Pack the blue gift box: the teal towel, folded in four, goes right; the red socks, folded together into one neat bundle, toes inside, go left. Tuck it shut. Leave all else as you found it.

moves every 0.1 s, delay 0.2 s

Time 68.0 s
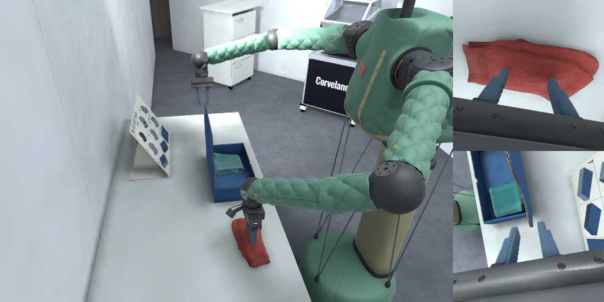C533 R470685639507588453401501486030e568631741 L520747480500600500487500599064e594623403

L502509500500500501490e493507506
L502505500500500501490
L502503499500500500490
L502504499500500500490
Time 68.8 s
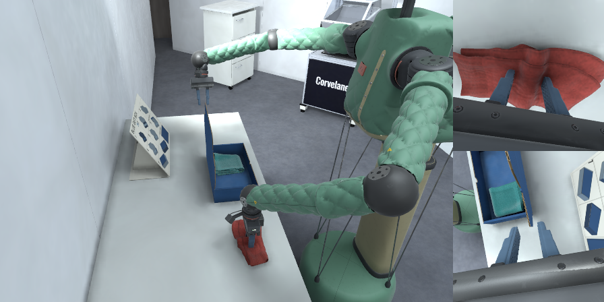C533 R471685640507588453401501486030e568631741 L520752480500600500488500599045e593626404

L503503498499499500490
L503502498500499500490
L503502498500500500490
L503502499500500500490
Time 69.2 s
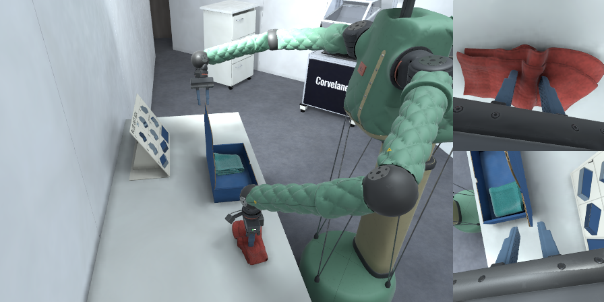C533 R471685640507588453401501486030e568631741 L520752480500600500488500599036e593626404

L502501499499500499490
L502501499499500499490
L502500499500500500490
L502495498500500500490
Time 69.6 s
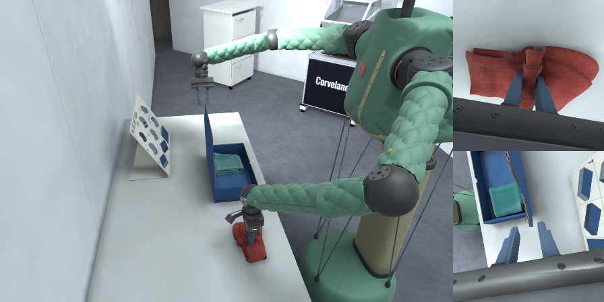C533 R471685640507588453401501486030e568631741 L521751480500600500488500599020e593626404

L501488498500500500492
L501483499500500500492
L501482499500500500493
L501487499500500500493
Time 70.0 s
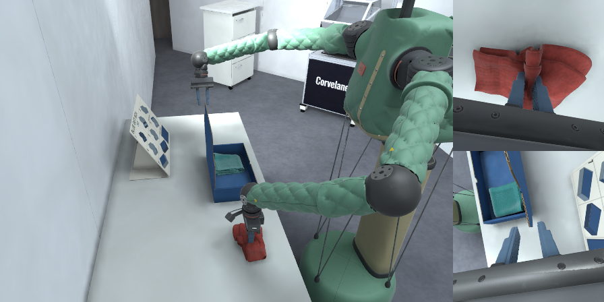C533 R470685639507588453401501486030e568631741 L521748480500600500488500599013e595624403

L501494500500500500493
hold
hold
hold
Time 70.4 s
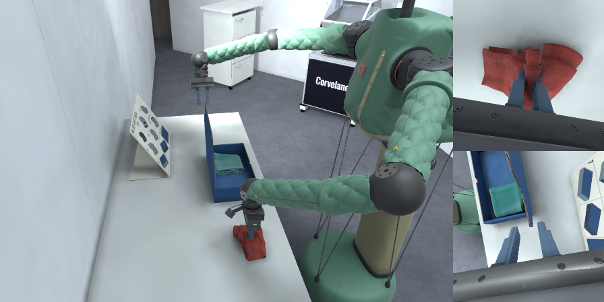C533 R471685640507588453401501486030e569631741 L520744480500600500488500599013e596623402

hold
L502485499e495492502
L502469501499500500500
L500453508498500500500
L500445517498500499500
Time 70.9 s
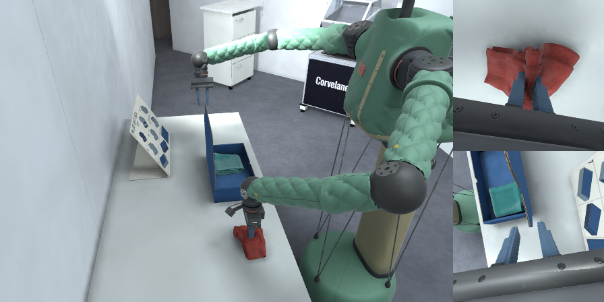C533 R470685639507588453401501486030e569631741 L520738480500600499488501599013e596619401

L497446528498500499500e481480510
L496453538497500499500e471483517
L495460546497500500500e464488524
L495465551498499500500e460489529
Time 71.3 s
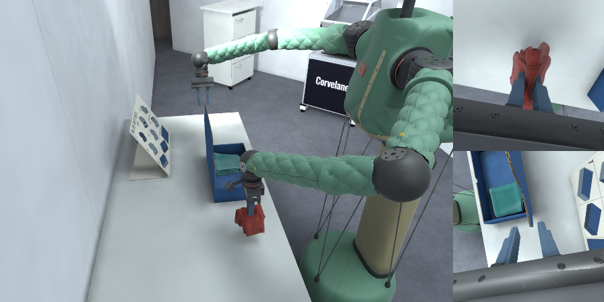C533 R471684640507588453401501486030e569632742 L519717491500600496488504599013e591610403

L494472554498499500500e457492533
L492479556498500499500e454498539
L491488560498500499500e450502547
L490496560498500500500e451504551
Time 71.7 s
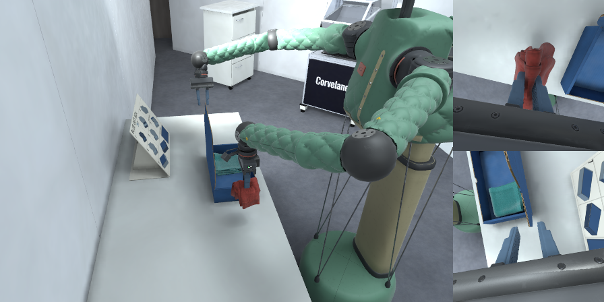C533 R470685640507588453401501486030e568632741 L516705514501600492487508599013e575606416

L490502559498500500500e454507553
L489503558498500500500e458511554
L489504553498500500500e463512553
L491504548498500500500e469509548
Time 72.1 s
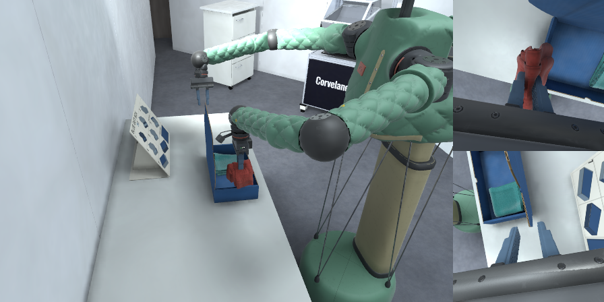C533 R470685640507588453401501486030e568631741 L511705541502599488486512598013e556607437

L494503537
L496501527499500501500
L499500513
L501499503
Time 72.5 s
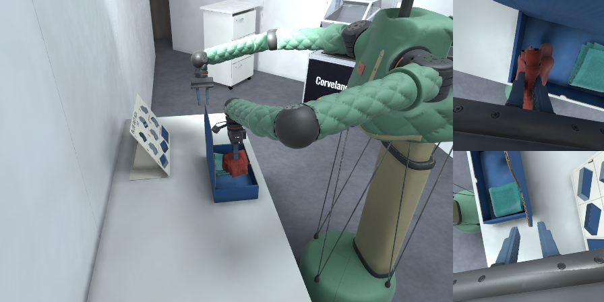C533 R470685640507588453401501486030e568631741 L507707558502599486486514598013e547610452

hold
hold
hold
L501500500
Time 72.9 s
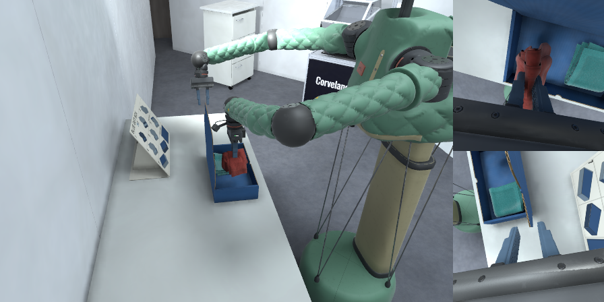C533 R471685639507588453401501486030e568631741 L507707559502599486486514598013e546610453

L500509499
L499519499
L499528499497501499500e493518517
L500533499493501499500e489517526
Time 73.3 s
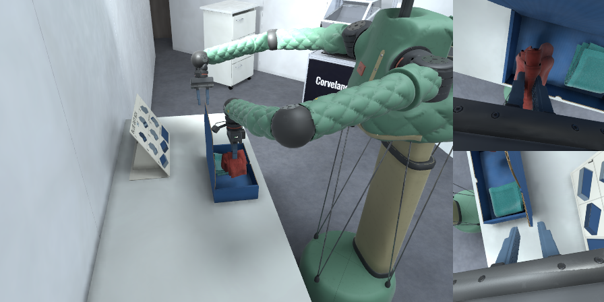C533 R471685640507588453401501486030e569631741 L507711559502599486486514598013e546613454

L501536498485500498500e483515541
L501534498478500498500e479514555
L501531502475500497500e478517567
L501528507477500497500e483520565
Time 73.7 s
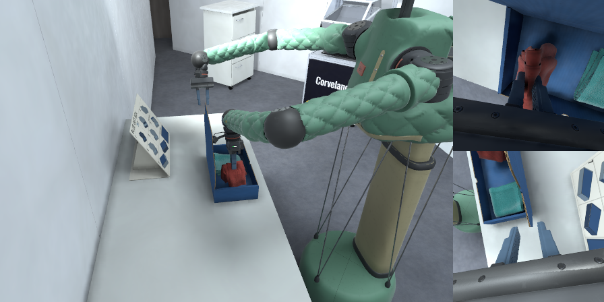C533 R471685639507588453401501486030e568631741 L506724558504596471487529595013e542617463

L500528515485500499500e488524559
L498528521493500500500
L498524522500500500500
L499520522504500501500
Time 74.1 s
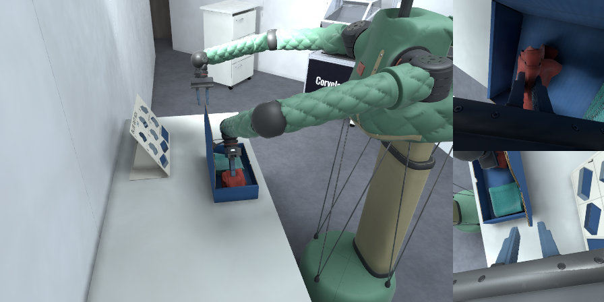C533 R470685640507588453401501486030e568631741 L506738563507584446488554583013e535624487

L499515518504501501500
L499513514503501501523
L500506507
L501501502
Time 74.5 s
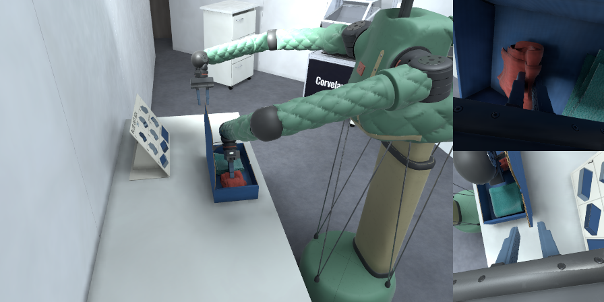C533 R471685639507588453401501486030e568631741 L504747572507586450488551585013e535633497

hold
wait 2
L501498499
hold
hold
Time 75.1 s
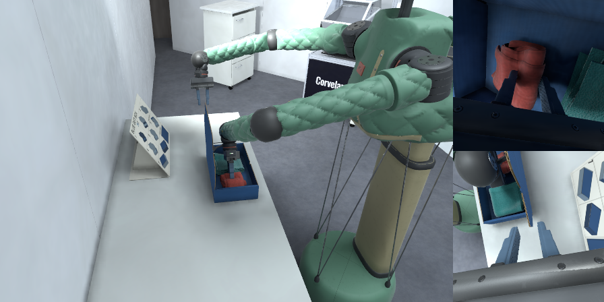C533 R471685640507588453401501486030e568631741 L504747573506587450488550586036e535633497

hold
L500487506e498496510
L500474510500500500494e496489511
L505461502e496481500
L512456488e498476484
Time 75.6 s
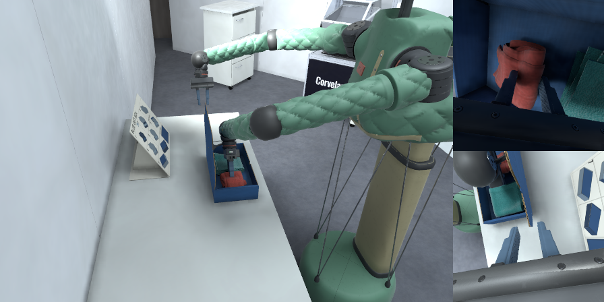C533 R470685640507588453401501486030e568631741 L504742576506586450488550586036e534630499

L512452479e500473475
L511454475501502500500e502473472
L509457473506512500500e506470462
L506458472512524501500e512467448
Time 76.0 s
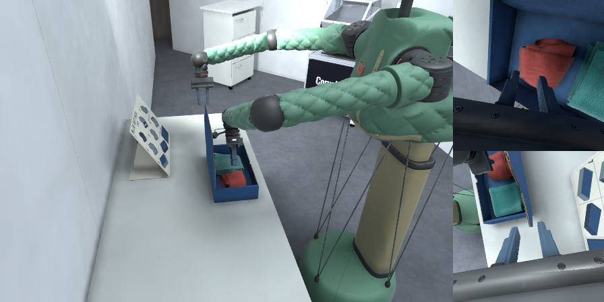C533 R471685639507588453401501486030e568631741 L508724569505587451489549586030e534617487

Re494506494 L503461470515531501500e519469440
Re494505494 L503463469515532501500e525473437
L502464468515532501500e531477434
L502464467515532501500e537483434
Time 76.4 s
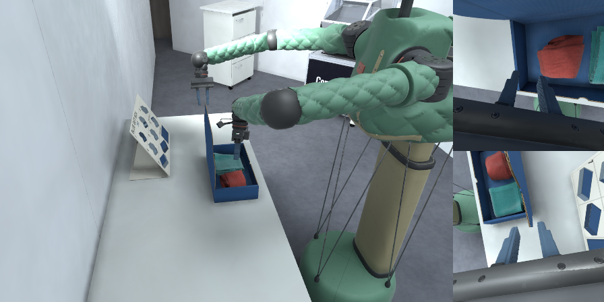C533 R471685639507588453401501486030e568631741 L510709558489594468521534592030e539605467

L501464466516533501500e544485432
L501465466516533501500
L496469467515531502500
L489472467515531502500
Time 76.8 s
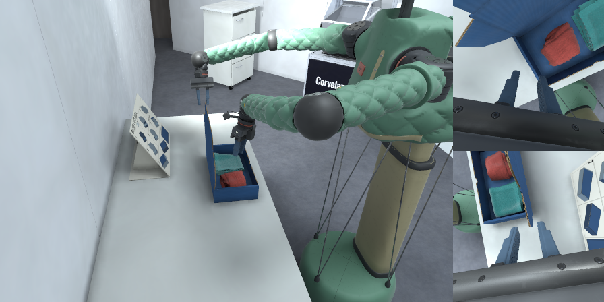C533 R471684639507588453401501486030e569631741 L510692543479598502566513574030e562594430

L480481472514529501500
L473490477513527501500
L469496481513526501500e511519489
L468501484512525501500e501524498
